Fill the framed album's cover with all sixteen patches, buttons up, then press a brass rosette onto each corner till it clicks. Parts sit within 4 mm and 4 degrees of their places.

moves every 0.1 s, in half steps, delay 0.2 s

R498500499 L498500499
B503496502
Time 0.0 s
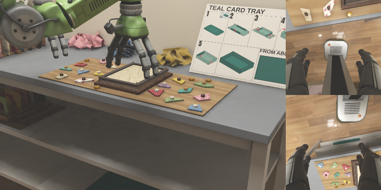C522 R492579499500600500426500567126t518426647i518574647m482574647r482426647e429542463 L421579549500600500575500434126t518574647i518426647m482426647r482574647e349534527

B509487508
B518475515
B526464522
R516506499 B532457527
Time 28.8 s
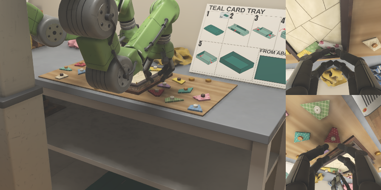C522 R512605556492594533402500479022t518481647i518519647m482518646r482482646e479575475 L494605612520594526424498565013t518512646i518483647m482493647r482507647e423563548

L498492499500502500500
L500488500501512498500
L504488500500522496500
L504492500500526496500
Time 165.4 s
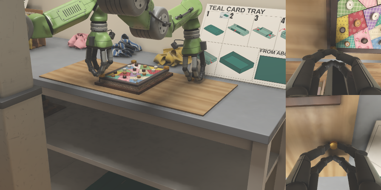C522 R551615584513599491554500584018t518484646i518518646m482505647r482492647e506552523 L460606573497600495585500447000t518500643i518490644m482495647r482505647e403557530

R502500501500502500500 L495504497i500531484m500531479r500468479
L497498496t501491495i500522490m500522487r500478486
R499500497 L497492496t500505500i500504498m500502496r500497496
L497492496t500516502i500491501m500488500r500512499
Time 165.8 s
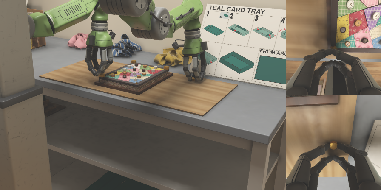C522 R552615585513599491555500584018t518484646i518518646m482505647r482492647e506552523 L460605573495600492585500447000t518502645i518492645m482495647r482505647e403555531

Lt500515501i500489501m500487500r500513500
L499498497
hold
hold
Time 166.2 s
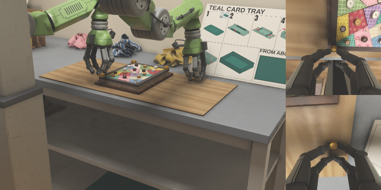C522 R552615585513599491555500584018t518484646i518518646m482505647r482492647e506552523 L460604572495600492585500447020t518518646i518482646m482483646r482517646e403555531

R498498499 L499496502500496500500
R496494498 L502492505499490502500
R497482496 L506482519497474501500
R496470496e500500500 L509472536495458502500e525476530
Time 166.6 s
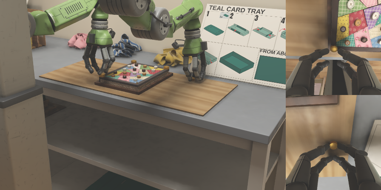C522 R551614585513599491555500584018t518484646i518518646m482505647r482492647e506552523 L460603574494599491588500452021t518518646i518481646m482482646r482519647e404554532

R487464491e499502502 L510464561495446502500e534466548
R473464482 L511462580493440501500t500504500i500497500m500496500r500504500
R458464472 L507462593493436501500t500509500i500491500m500490500r500509500
R443470462 L501462597494436499500t500514500i500486500m500485500r500514500
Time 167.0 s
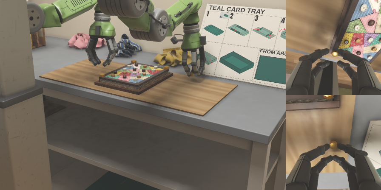C522 R548607582513599492555500584018t518484646i518518646m482505647r482492647e504554521 L464596588499599484600500491025t518521646i518480646m482480646r482520647e411548541

R428480452 L490464591495436497500t500517500i500482500m500482500r500517500
R418490445 L481468582495436497500t500518500i500481500m500482500r500518500
R411496442 L469476570495436497500t500518500i500481500m500481500r500519500
R411498442 L461486559496436496500t500518500i500481500m500481500r500519500
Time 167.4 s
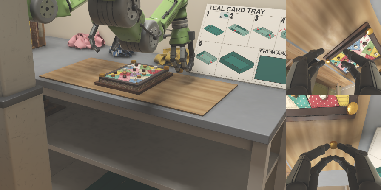C522 R534603575514599492555499584018t518484646i518518646m482505647r482492647e495562511 L463589605507598480594500533059t518538646i518463647m482463647r482537647e415544555

R412500440 L452494545496436496500t500517500i500481500m500481500r500519500
R415500442 L445498533496436496500t500517501i500481500m500481500r500519500
R421502447 L441500519496436494500t500517500i500482499m500482499r500519499
R428502452 L440500508496436494500t500510501i500486500m500486500r500514500
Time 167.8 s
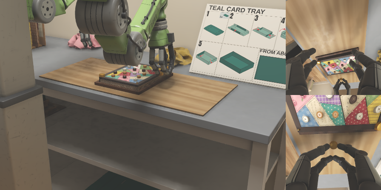C522 R513603562514599492555499584018t518484646i518518646m482505647r482492647e485566498 L452587617521596483563500577111t518564647i518437647m482437647r482563647e410548560

R440500459 L445498502496436494500t500508500
R452500467 L453498499497438492500t500504500i500497500m500497500r500502500
R467500477 L465498498498448495500t500502499
R479502485 L477500497500458496500
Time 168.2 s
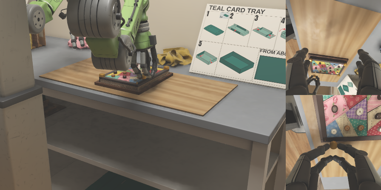C522 R502603555514599492555500584018t518484646i518518646m482505647r482492647e479565488 L442587619532595492526500596126t518574647i518425647m482426647r482574647e402557555

R489502490 L487500498499474497500
L495500497500488500500
R499500497
hold
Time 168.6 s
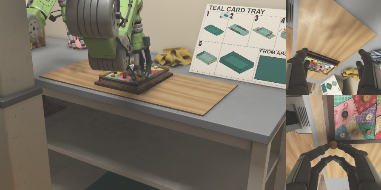C522 R499603553513599491555500584018t518484646i518518646m482505647r482492647e478565486 L439587619535594498505500600126t518574646i518426647m482426647r482574647e400562552

hold
Re498466490 Le497458487
Le497458487
L500496496
